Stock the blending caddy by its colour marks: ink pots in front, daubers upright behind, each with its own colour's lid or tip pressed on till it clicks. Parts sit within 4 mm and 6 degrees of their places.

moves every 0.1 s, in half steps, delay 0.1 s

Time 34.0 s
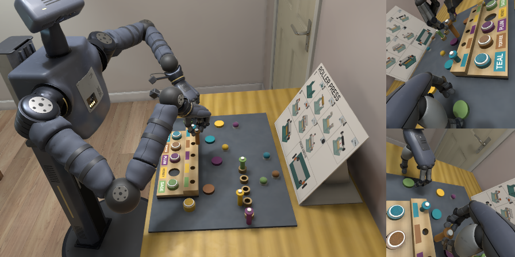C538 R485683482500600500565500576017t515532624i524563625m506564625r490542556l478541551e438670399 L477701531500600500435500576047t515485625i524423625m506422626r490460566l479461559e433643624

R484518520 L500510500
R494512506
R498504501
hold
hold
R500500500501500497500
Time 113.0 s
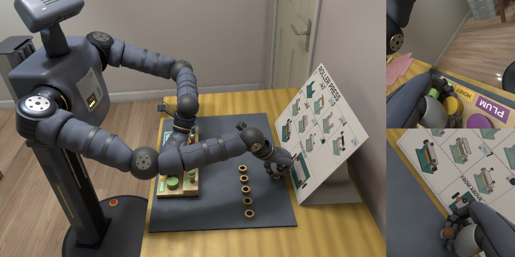C538 R551706445500600500593500536016t515532624i524563625m506564625r491540559l479540553e452659418 L465700454500600500556500583028t516475624i524434625m506430625r490457556l478458551e475661550

Rt501514496i499492498m500494498 Lt502473491i498512496m500514495
Rt501513496l500501499 Lt501490498i499504499m500505499
Rt502518494i499490497m500491497r499501499l500501499 L500504500t500501500i500499500m500499500
L500502500t500502500i500498500m500498500
Rr499501499 Lt500502500i500497500m500497500
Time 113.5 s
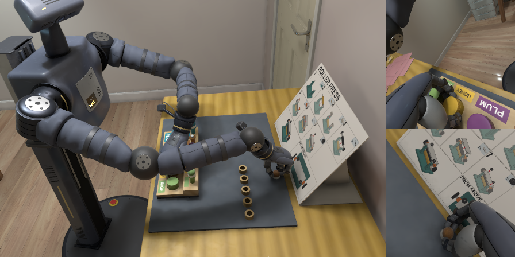C538 R551706445500600500593500536017t515532624i524563625m507564625r490541557l478541551e452659418 L465700453500600500556500583032t516478624i524433625m506428625r490457556l478458551e475661550

Rr500502499 L500500500t500503500i500496500m500496500
L500496500t500505500i500493500m500495500r500501502l500502504
Rt502517495i498491497m499492497 L500486500t500503500m500498500r500502506l500501503
L501478497r500501504l501502506
L499476496t499500500m500501500l501500503
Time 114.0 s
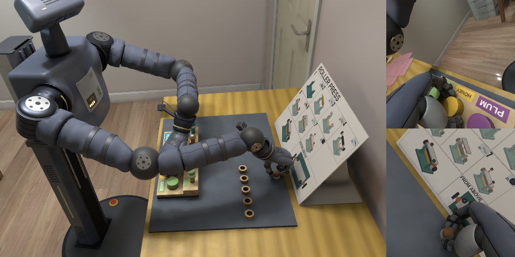C538 R551706445500600500593500536017t515532624i524563625m506564625r490543556l478541551e452659418 L465698453500600500556500583043t516482624i524425625m506423625r490459560l478460554e475659549

L499478496m500501500r500500502l500500503
Rt502516495 L501486497l500500502
Rt502515495i498492497m500493497 Lr500500502
L500500500r500500502
Lr500500502l500500501
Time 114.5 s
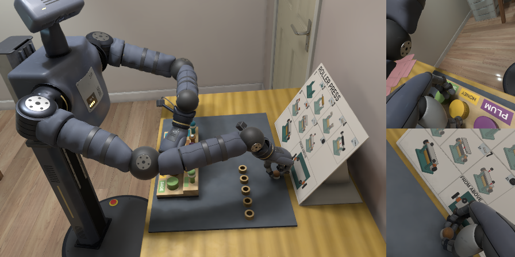C538 R551706445500600500593500536017t515532624i524563625m506564625r490543556l478541551e452659418 L465695453500600500556500583043t515482624i524425625m506424625r490459563l478460558e476658548

Rt502518494i499490497m500492497 Lr500500502
Rt502521492i498489496m500490496
Rt502522492i498488497 Lt500492500i500507500m500508500r500501502l501501501
Lt500488500i500511500m500511500r500501501
Ri498488496 Lt500488500i500511500m500512500
